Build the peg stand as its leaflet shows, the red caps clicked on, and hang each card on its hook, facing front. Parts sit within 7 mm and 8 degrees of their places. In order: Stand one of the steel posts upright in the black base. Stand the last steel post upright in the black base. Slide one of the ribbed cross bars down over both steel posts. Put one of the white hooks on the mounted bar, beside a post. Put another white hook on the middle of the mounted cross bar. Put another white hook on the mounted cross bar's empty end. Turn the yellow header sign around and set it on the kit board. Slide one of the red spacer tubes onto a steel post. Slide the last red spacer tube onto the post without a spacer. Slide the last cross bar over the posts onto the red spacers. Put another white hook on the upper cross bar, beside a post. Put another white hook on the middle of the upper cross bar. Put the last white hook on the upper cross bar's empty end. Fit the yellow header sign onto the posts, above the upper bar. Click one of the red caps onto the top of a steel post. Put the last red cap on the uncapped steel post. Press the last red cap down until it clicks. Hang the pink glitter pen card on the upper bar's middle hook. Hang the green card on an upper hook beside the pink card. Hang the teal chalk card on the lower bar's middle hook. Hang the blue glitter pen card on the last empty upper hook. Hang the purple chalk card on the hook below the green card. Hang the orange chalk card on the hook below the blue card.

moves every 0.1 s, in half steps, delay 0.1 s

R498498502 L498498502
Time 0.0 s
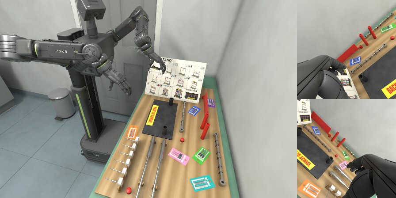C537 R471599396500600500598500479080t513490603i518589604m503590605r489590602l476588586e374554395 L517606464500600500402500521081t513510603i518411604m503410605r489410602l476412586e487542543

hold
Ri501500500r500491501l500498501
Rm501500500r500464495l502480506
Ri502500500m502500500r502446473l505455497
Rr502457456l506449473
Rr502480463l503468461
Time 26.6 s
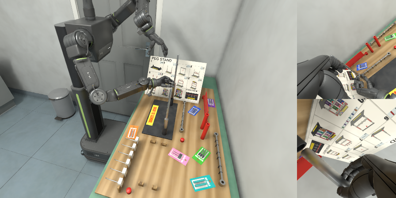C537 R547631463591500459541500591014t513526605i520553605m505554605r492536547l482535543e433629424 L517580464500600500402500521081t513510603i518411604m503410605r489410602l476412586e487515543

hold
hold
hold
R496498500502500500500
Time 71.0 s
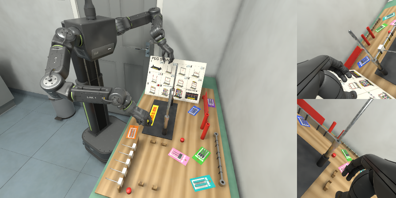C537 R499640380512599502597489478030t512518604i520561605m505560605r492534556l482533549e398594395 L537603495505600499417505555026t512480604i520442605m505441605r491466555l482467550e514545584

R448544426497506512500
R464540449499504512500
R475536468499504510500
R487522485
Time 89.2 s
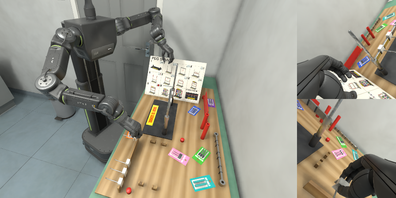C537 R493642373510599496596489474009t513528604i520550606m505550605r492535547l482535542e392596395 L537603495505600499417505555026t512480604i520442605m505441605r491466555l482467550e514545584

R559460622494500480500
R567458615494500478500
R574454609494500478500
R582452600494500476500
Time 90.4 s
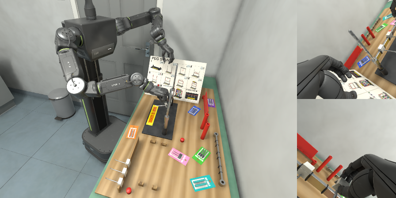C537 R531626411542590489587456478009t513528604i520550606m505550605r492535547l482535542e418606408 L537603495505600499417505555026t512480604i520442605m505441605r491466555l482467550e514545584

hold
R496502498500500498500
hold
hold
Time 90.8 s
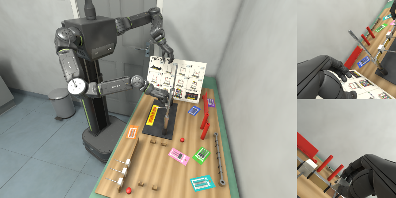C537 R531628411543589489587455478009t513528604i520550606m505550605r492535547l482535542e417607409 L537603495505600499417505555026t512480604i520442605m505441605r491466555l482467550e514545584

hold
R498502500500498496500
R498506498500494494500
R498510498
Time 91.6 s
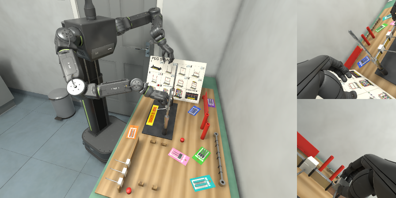C537 R532630410546588490586453480009t513528604i520550606m505550605r492535547l482535542e417608409 L537603495505600499417505555026t512480604i520442605m505441605r491466555l482467550e514545584

R512496497508500529500
R512494497509500539500
R512494497509500541500
R510496497509500539500
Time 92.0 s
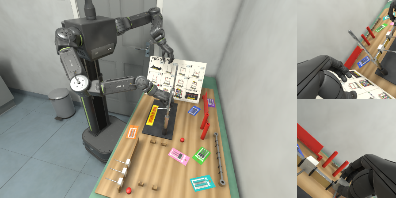C537 R534630410528596495593472478009t513528604i520550606m505550605r492535547l482535542e425601409 L537603495505600499417505555026t512480604i520442605m505441605r491466555l482467550e514545584

R508500497509500537500
R506504500508500531500
R504508500508500525500
R502510500506500520500
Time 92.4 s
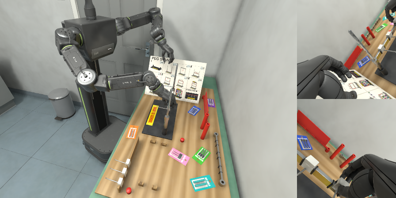C537 R535632409508600500597492477009t513528604i520550606m505550605r492535547l482535542e433595411 L537603495505600499417505555026t512480604i520442605m505441605r491466555l482467550e514545584

R500512498503500514500
R498512500501500508500
R498510500500500504500
hold
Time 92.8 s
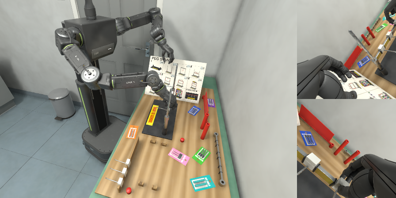C537 R535634409502600501597499477009t513528604i520550606m505550605r492535547l482535542e436593413 L537603495505600499417505555026t512480604i520442605m505441605r491466555l482467550e514545584

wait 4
R496500498
hold
hold
hold
Rt501509497i499495498m500497498
Rt500501500i500499500m500499500
Rt500499500i500501500m500501500
Rt500498500i500502500m500501500
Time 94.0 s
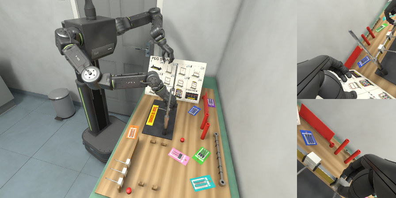C537 R535634409501600502597499477012t513526605i520552606m505551605r492535547l482535542e436593413 L537603495505600498417505555026t512480604i520442605m505441605r491466555l482467550e514545584

Rt500498500i500502500m500502500
R496500500t500498500i500503500m500503500
Rt500496500i500505500m500505500r500499502l500500502
Rr500499505l500499502
Rl501498505
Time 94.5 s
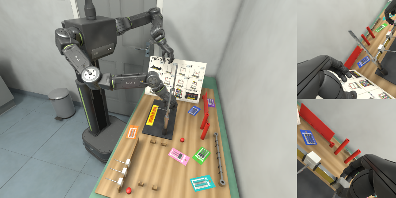C537 R535634409501600502597499477018t513524604i520555606m505555605r492535548l482535543e436593413 L537603495505600499417505555026t512480604i520442605m505441605r491466555l482467550e514545584

Rl500499503
R498492500t500496500i500503500m500504500r500500502l501498503 L502492500500498500500
R496478498l500499502 L512478501500496500500t501493499i499503500m500504499r500500499
R496460498r500500502l501499502 L534470503500490500500t501500500i499500500m500501500r500499500
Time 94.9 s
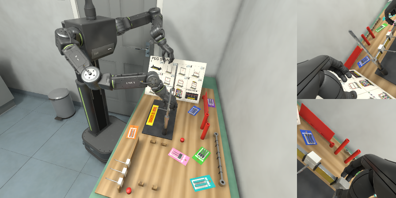C537 R535634409501600502597499477026t513520604i520559606m505559605r492534553l482533547e436593413 L538602495505600499417505555025t512479604i520442605m505441605r491466555l482467550e514545584

R496440498 L563472509498480500500t501492499i499503500m500504499r500500499l500500499
R486434507500502500500r500500502l500500501e497470482 L589484515498472500500t500502501i500500501m500500501r500500501l500500501
R465440521504504498500e476484472 L606502520498468500500t500496500i500502500m500502500r500500499l500501500
R438460523508508495500 L608516522498466500500t499503501i501500500m500499501r500500501
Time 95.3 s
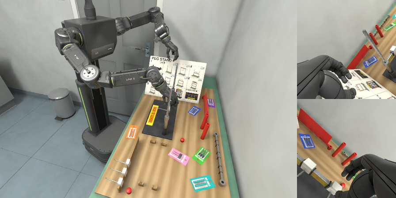C537 R534624410502600501597499477029t513518604i520560606m505561605r492534555l482532549e434589410 L549598497505600498411505545019t513475604i519444605m505444605r492466555l482467550e514544583

R411488511513510491500l500501501 L596524521498470500500
R391506490517510489500 L576524518498474500500
R380514473523508486500 L555520514498482498500t500502500
R377512463525508486500 L537516509500488498500
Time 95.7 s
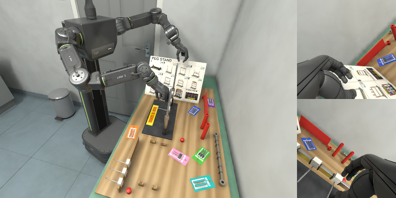C537 R520622411508599508596495471029t513518604i520560606m505561605r492534555l482533550e417595401 L565602500503600498404504529021t512477605i520444605m505444606r492466556l482468550e516546579

R379508459523506486500 L519508507500492498500
R387504463519506489500
R399502470515504491500
R416500480512502493500
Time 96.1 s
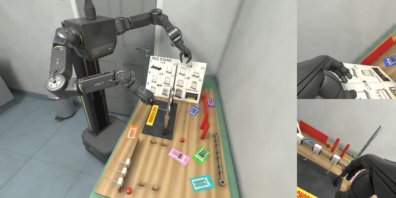C537 R501623405517597520594491466029t513518604i520560606m505561605r492534555l482533550e395597396 L569604501504600498403504525022t512478604i520444605m505444606r492466556l482468550e517547578

R437498487
R455498493
hold
hold
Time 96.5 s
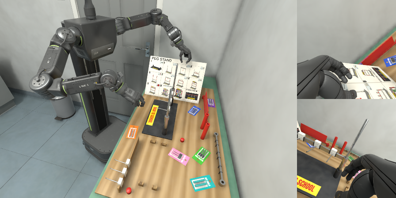C537 R491623403519595523593490465029t513518604i520560606m505561605r492534555l482533550e386595395 L569604501504600498403505525022t512478604i520444605m505444606r492466556l482468550e517547578

R496500500
hold
hold
B500500499
B501503492
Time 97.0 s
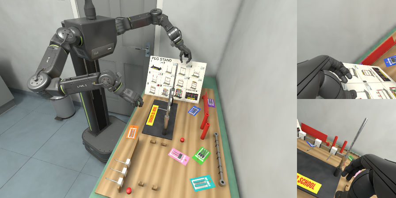C537 R490623402519595524593490465029t513518604i520560606m505561605r492534555l482533550e385595395 L569604501504600498403505525022t512478604i520444605m505444606r492466556l482468550e517547578

B503508477
B506513460
B508518446
B510521437
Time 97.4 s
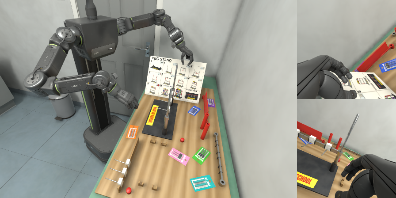C537 R481623396521595521589490456029t513518604i520560606m505561605r492534555l482533550e377595400 L570604486504600498406505535022t512478604i520444605m505444606r492466556l482468550e527547568

B511522433
B511521435
B509519442
B507515453
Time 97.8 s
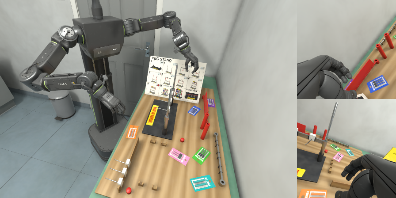C537 R466623388525595517579490440029t513518604i520560606m505561605r492534555l482533550e364595412 L571604460503600497415504552022t512478604i520444605m505444606r492466556l482468550e543547548

B504510469
B502505487
R496498502
hold
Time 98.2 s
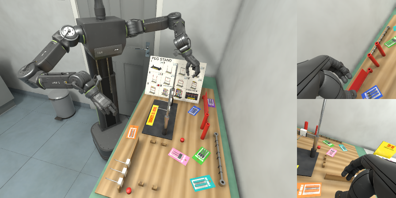C537 R461623387526595516576490435029t513518604i520560606m505561605r492534555l482533550e360595416 L570604452503600497418505557022t512478604i520444605m505444606r492466556l482468550e547547542

hold
hold
hold
hold
hold
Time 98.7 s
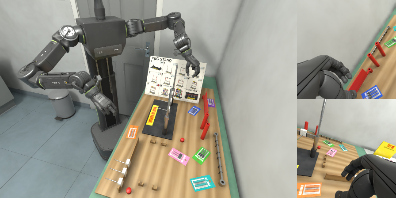C537 R461623387526595516576490435029t513518604i520560606m505561605r492534555l482533550e360595416 L570604452503600497418505557022t512478604i520444605m505444606r492466556l482468550e547547542

L516508501500494500500
L536518499500490500500
L562536497500482502500
L580550498500478502500
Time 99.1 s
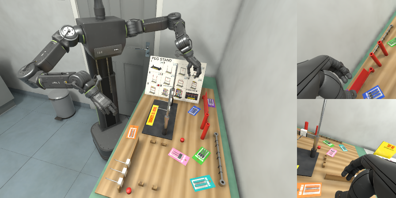C537 R461623387526595516576490435029t513518604i520560606m505561605r492534555l482533550e360595416 L575607452503600497415504552022t512478604i520444605m505444606r492466556l482468550e548548540

L592564501500474502500
L598574503500474502500
L597584505500476502500e498540442
L593592507502476500500
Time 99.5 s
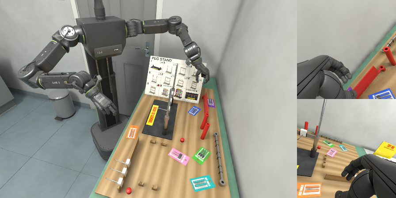C537 R461623387526595516576490435029t513518604i520560606m505561605r492534555l482533550e360595416 L591619452501600498408501539022t512478604i520444605m505444606r492466556l482468550e548554532

L585598510502478500500
L575600510502480500500
L559594512500486500500
L541584509500488498500
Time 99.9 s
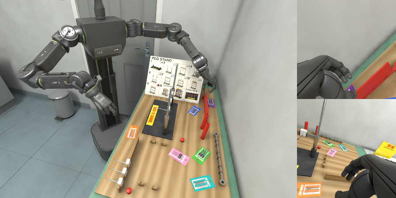C537 R461623387526595516576490435029t513518604i520560606m505561605r492534555l482533550e360595416 L603634453499600500404500529022t512478604i520444605m505444606r492466556l482468550e547561524

L525568508
L512552505
L504530504500498498500
hold
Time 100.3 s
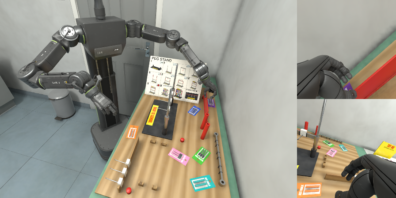C537 R461623387526595516576490435029t513518604i520560606m505561605r492534555l482533550e360595416 L608646454500600500403500525022t512478604i520444605m505444606r492466556l482468550e544572517

hold
hold
hold
L496514500t500499500m500501500
L496528500t501491498i499504499m500505498r500500499l500499500
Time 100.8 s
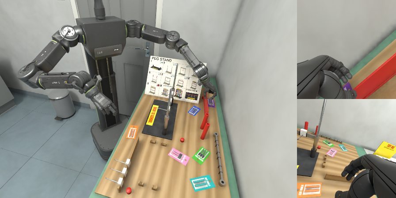C537 R461623387526595516576490435029t513518604i520560606m505561605r492534555l482533550e360595416 L608647454500600500403500525022t512478604i520444605m505444606r492466556l482468550e544573516

L496538500t500498500i500502500m500503500
L496538502t500494499i499503500m500503499
L496530502t501487496i499506498m499506498r500500498l500500498
L496522504t500499500i500501500m500501500r500500501l501500500
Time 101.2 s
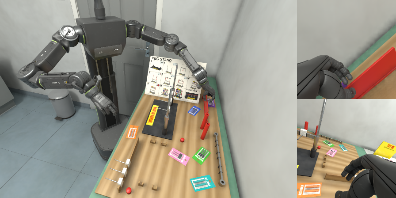C537 R461623387526595516576490435029t513518604i520560606m505561605r492534555l482533550e360595416 L608653453500600500403500525013t513472604i520447605m505447605r492466555l482467550e543577514

L496512502500500500500t500505502i501498501m500498501r500500501
Ll500500501
Ll500500501
Lt500498500i500503500m500502500
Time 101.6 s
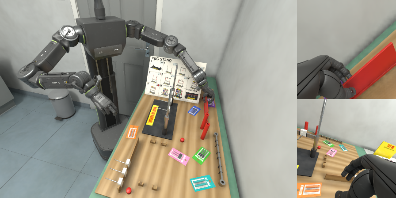C537 R461623387526595516576490435029t513518604i520560606m505561605r492534555l482533550e360595416 L608655453500600500403500525015t513474605i520446606m505447605r492466556l482467550e541579513

Lt500494500i500506500m500505500
Lt500494500
Lt500495500i500506500m500505500
Lt500495500i500506500m500505500
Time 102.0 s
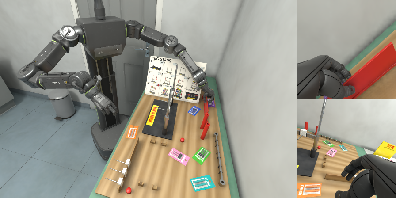C537 R461623387526595516576490435029t513518604i520560606m505561605r492534555l482533550e360595416 L608655453500600500403500525004t513469605i520452606m505452605r492466556l482467550e541579513

Lt500495500i500506500m500505500
Lt500498499i499503499m500501500
Lt501487495i498507497m500505497r500500499l500500499
Lt503475488i496512494m499509494r500500497l500500498
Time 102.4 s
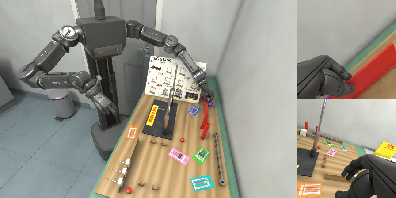C537 R461623387526595516576490435029t513518604i520560606m505561605r492534555l482533550e360595416 L608655453500600500403500525000t513468605i520455606m505455605r492466556l482467550e542579513

Lt504468483i496516493m499513492
Lt504470483i496516492l501500498
Lm500513492r500500498l501499498
Lt505471484i498517492r500500498
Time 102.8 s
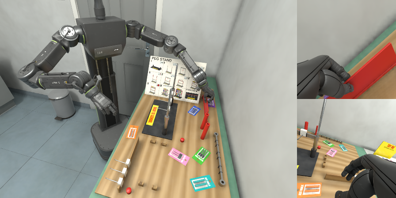C537 R461623387526595516576490435029t513518604i520560606m505561605r492534555l482533550e360595416 L608655453500600500403500525000t512466604i519455606m503455605r492466553l482467547e542579513

Lr500500498l500500498
hold
Lr500500498l500500498
hold
L498488502
L498472502r500499498l500499498e504478500
